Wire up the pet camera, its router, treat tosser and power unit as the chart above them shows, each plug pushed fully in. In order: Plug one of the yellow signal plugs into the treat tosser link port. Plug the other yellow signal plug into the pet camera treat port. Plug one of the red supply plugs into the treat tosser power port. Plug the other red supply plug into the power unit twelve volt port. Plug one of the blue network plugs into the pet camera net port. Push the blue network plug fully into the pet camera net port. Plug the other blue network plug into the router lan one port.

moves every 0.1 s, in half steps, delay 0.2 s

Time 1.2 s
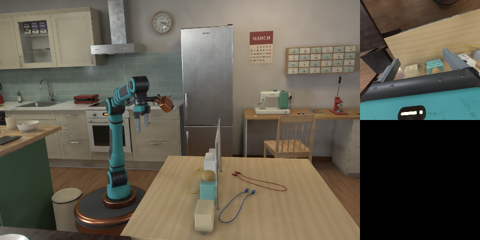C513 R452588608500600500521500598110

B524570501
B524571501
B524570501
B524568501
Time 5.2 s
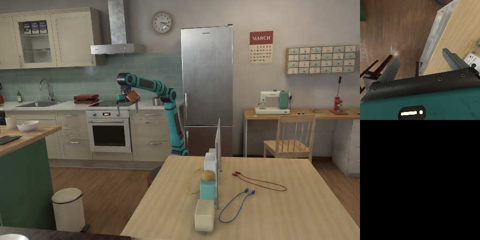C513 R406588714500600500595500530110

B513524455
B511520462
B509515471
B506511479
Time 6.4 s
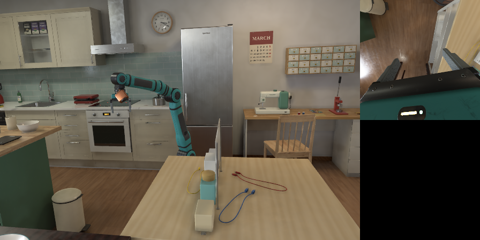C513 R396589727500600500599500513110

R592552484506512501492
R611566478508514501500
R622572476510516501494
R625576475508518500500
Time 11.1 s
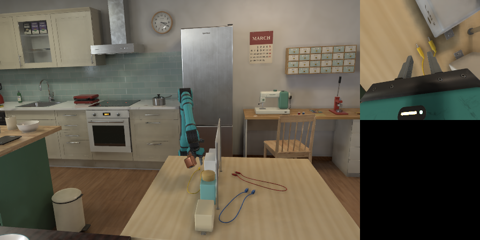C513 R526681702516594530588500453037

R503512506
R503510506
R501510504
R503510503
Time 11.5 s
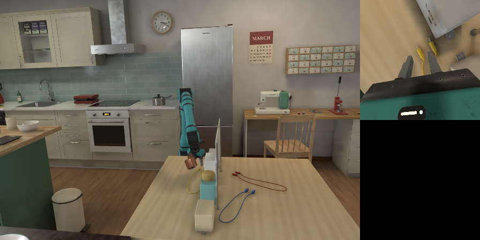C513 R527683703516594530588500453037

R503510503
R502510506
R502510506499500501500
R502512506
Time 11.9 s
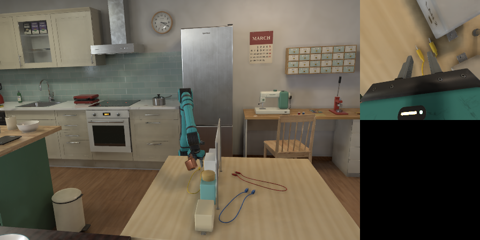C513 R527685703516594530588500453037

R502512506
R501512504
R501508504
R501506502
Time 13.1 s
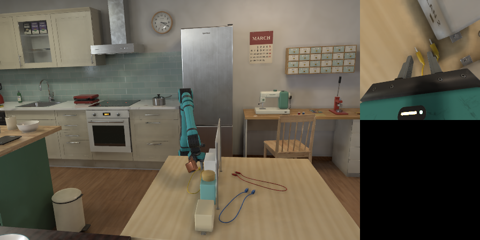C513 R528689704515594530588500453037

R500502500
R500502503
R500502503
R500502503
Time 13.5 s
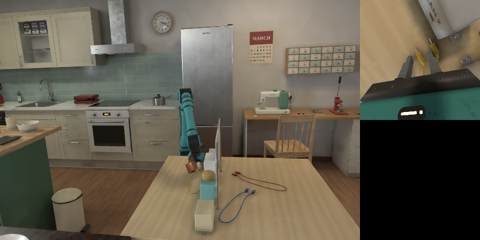C513 R528690704515594530588500453037

R501502502
R501502502
R501504502
R498498501
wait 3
R501498502
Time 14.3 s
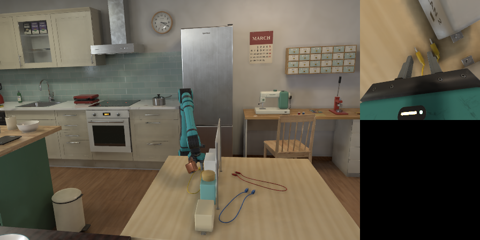C513 R528690704515594530588500453037

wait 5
R501496502502500499462
hold
hold
hold
hold
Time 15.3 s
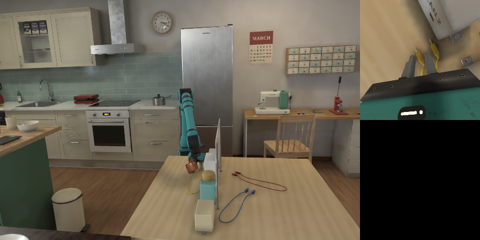C513 R528690704516594530588500453011

hold
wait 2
R490480504
R479458503
R466430492497506500500
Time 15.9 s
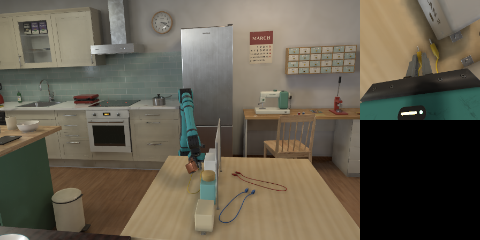C513 R528690704516594530588500453010

R459414472497514500500
R458416435500528500500
R461426400500540500500
R465442373501548499500
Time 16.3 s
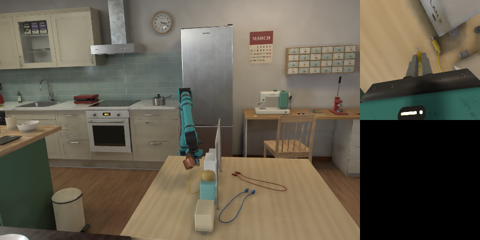C513 R522679702518594528586499449010

R468452360500554500500
R469460354500556500500
R469468352500556500500
R471478349500556500500
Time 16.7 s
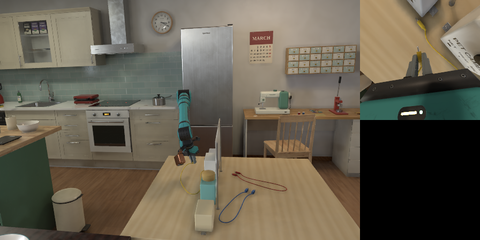C513 R517670681525594523569500428010

R470490348498558499500
R469500348498558499500
R470510348498558500500
R469522351498558500500
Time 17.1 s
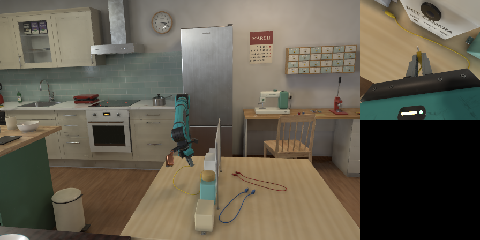C513 R512667656531594515543500410010

R472534351498556500500
R471544356498556500500
R476548360498554500500
R491550374498548498500
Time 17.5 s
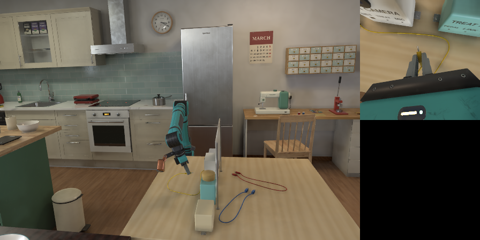C513 R507670635534594505515500401010

R509546393498538499500
R529536426498526501500
R540522459
R534510483
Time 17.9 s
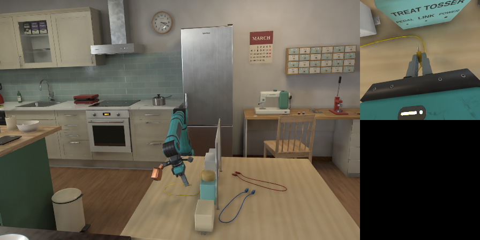C513 R505679611534594495486500401010

R521502497
R507500501499500498500
R503498501
hold
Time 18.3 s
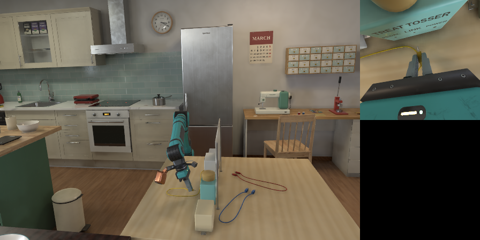C513 R509681608533594493482499402010

hold
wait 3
R503496503
hold
hold
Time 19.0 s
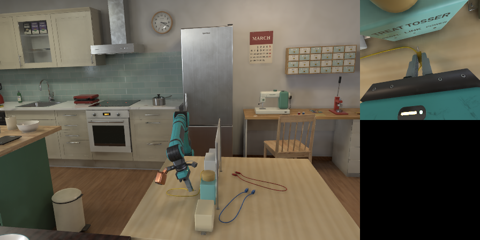C513 R510681607534594493482499402010

hold
R509498500
R518500501501498502500
R526500499
R530500498
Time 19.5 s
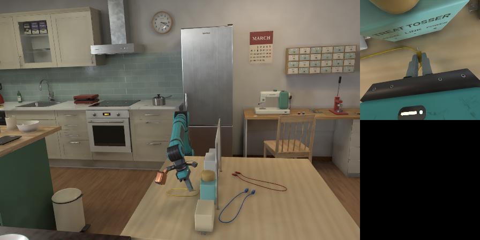C513 R510681607534594493482499402010

R530498498
R529498496
R523498498
R519498498499500498500
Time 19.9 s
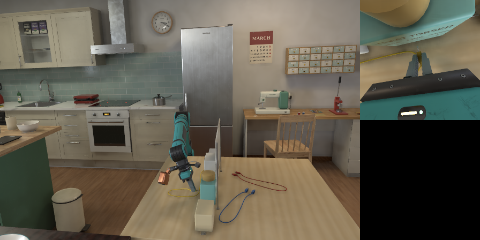C513 R515682607533594494483500402010

R517498499498500496500
R517498499498500495500
R519498498
R522496499
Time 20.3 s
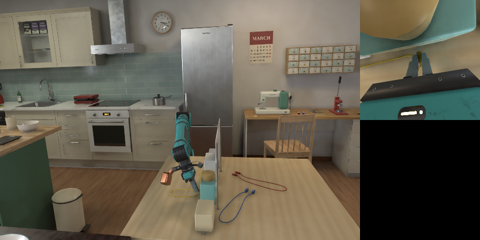C513 R518682606534594493483499402010

R523496498
R523496498
hold
hold
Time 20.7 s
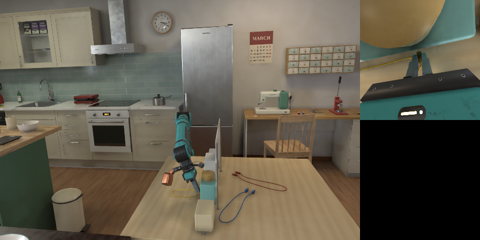C513 R519682606535593493483499402010

R513496501
hold
hold
R505496502500500500500
R502496504501500502500
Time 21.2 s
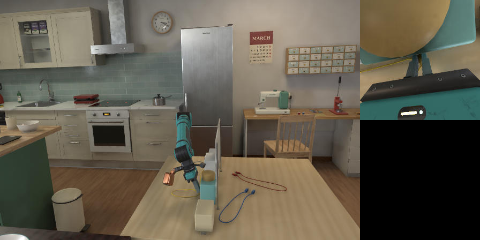C513 R521682606535594493482499402010

R499496503
hold
R502496504
hold
hold
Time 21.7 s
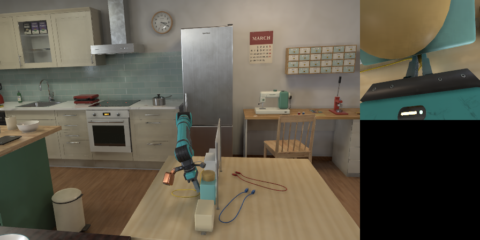C513 R521682606534594493482499402010

R503496503500500500519
hold
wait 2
R496488502
R487470506
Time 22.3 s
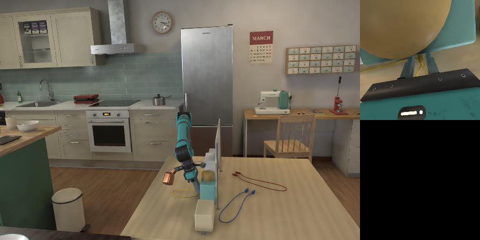C513 R521682606534594493482499402029

R477448517501496502503
R467430539501490502500
R464432571501480502505
R465448608500470500500
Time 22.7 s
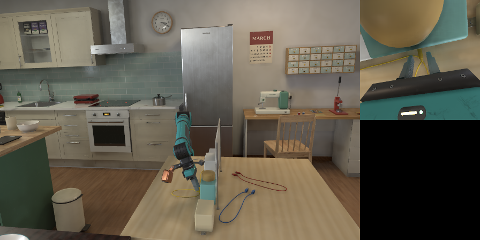C513 R518676608534594494484500401032

R473470633501460502507
R481484648501454502500
R488492653501450502509
R493496657500448502500
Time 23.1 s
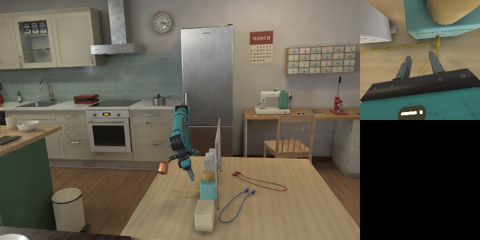C513 R513669624534594499500499400044

R498498658500446502511
R505498658500444504500
R510500656500442504510
R518500655502442504500
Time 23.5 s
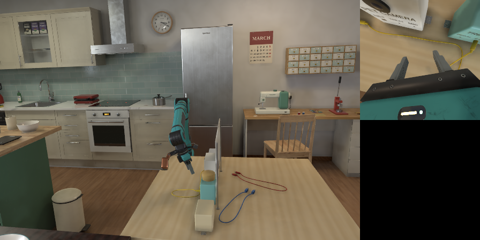C513 R512669652531594510533499406064

R523504653502442502508
R531508653501446502500
R539512650499448502505
R549516643499454502500
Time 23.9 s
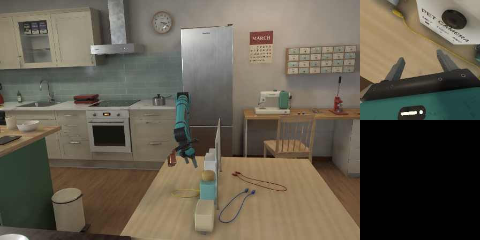C513 R515670677525595519562500422082

R557522630499460502503
R559532610501466503500
R555538580502476501500
R546542544
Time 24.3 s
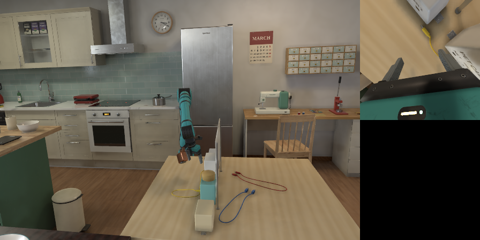C513 R523674699518595524579500439090

R532534518
R520520505500498500500
hold
hold
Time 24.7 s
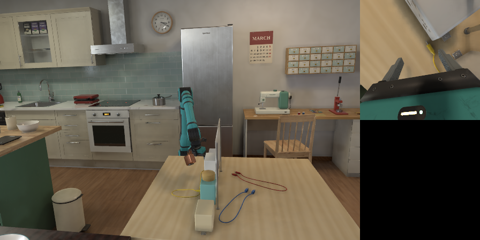C513 R530680704517595526583501444090

hold
R499498501
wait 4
R499498501
hold
hold
R502512504501500499500
R503526508503500497500
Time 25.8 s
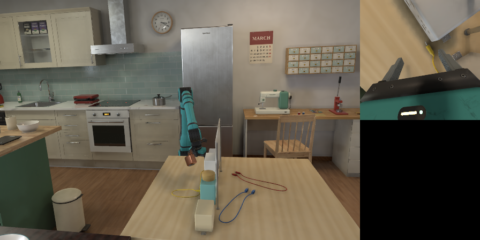C513 R530680704516595526583501444090

R506540511504500496500
R507544513505500494500
R508540512
R506532511
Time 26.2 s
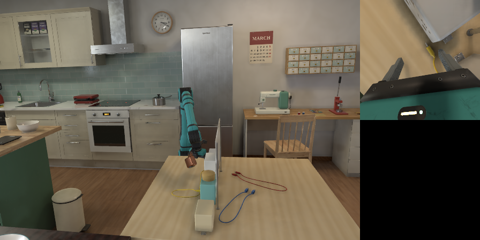C513 R530685705518595527583500444090

R503518508
hold
hold
hold
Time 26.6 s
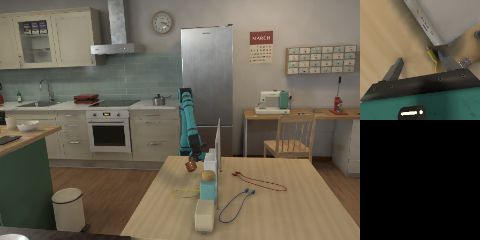C513 R531690707519594529583500444090

R500498503500500500460
R500498503500500500460
R500498503500500500460
R501498501500500500460
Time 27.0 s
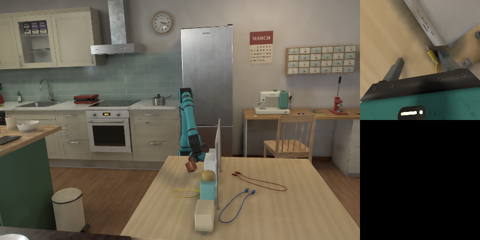C513 R531690707519594529583500444068

R500498500500500500462
hold
hold
hold
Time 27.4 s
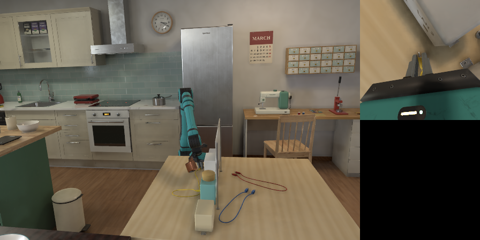C513 R531690707519594529583500444011

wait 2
R492480503
R480460504
R469432496499510501500
R458414481499522501500
